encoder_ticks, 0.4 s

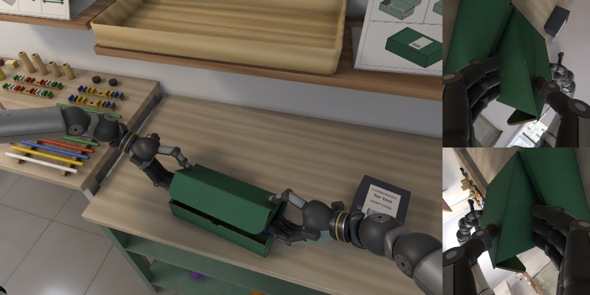R joints 100 58 -124 107 -10 30 -92, 534 -96 124, 9 87 -49, -39 -42 -82, 46, tips 0 -34 145, 23 30 147, 0 30 146, -23 29 147. L joints 100 66 -122 103 -17 40 -100, 535 180 123, 10 -87 -48, 38 -42 82, 44, tips 0 32 145, 23 -29 147, 0 -29 147, -23 -29 146. Torso joints 694. Base. Camera 179 -173 763, 57 35 -75, 46 -88 -6
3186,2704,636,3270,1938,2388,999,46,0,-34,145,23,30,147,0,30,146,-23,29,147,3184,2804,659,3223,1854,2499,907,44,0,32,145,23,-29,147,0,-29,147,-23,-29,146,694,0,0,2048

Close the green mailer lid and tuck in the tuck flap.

3188,2705,636,3271,1936,2387,1003,30,0,-27,144,23,30,147,0,30,146,-23,28,146,3191,2810,659,3221,1845,2508,906,39,0,31,145,23,-28,147,0,-28,147,-23,-28,146,694,0,0,2048
